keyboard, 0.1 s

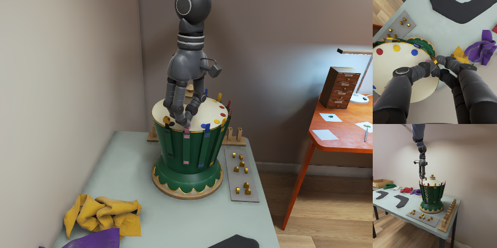R 7 319 558, -3 100 -4, -69 -5 -72, 0, tips 0 -8 174, 15 11 178, -15 0 173. Base. Camera 619, 1 52 85, 100 -3 0

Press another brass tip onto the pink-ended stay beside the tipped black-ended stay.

> f1 thumb 0 0 1 index 0 -1 -1
